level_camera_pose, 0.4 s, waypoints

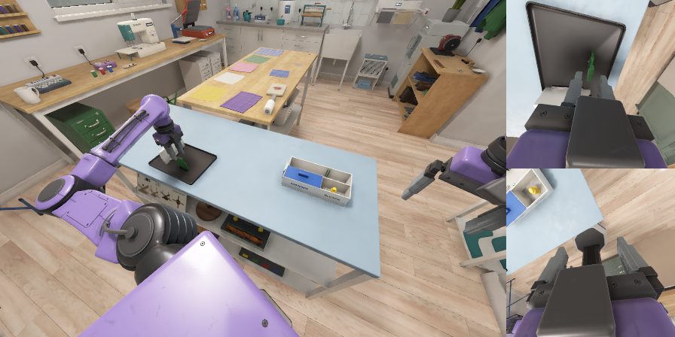R 368 301 164, 0 100 0, 71 0 -70, 94. L -325 495 528, 0 100 0, -46 0 -89, 32. Base. Head 45 48. Camera 600, 0 75 67, 100 0 0
R592575291500600500571500430094 L419624382500600500454500411032 B500500500 E500500

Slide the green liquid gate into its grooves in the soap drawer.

L419631382500600500453500412032
